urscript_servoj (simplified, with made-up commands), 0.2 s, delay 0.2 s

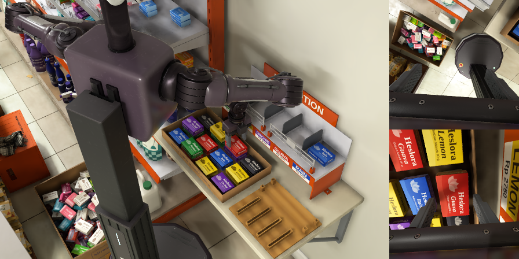R joints 69 45 -111 99 -56 -20 78, 387 -205 902, 0 0 -100, 88 -47 0, 65. L joints 103 86 -127 140 -73 -18 142, 260 291 1058, 0 0 -100, 0 -100 0, 110. Torso joints 925. Base. Camera -718 -750 2240, 58 39 -72, 52 -86 -5
right: servoj([1.2086, 0.7887, -1.9382, 1.7202, -0.9771, -0.3407, 1.3617])
right: rq_move(105)
left: servoj([1.8060, 1.4945, -2.2243, 2.4521, -1.2805, -0.3083, 2.4769])
left: rq_move(0)
set_torso([0.925])
set_base([0.000, 0.000, 0.0000])

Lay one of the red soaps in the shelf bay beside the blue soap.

right: servoj([1.1739, 0.7653, -1.9455, 1.6697, -0.9362, -0.3447, 1.3322])
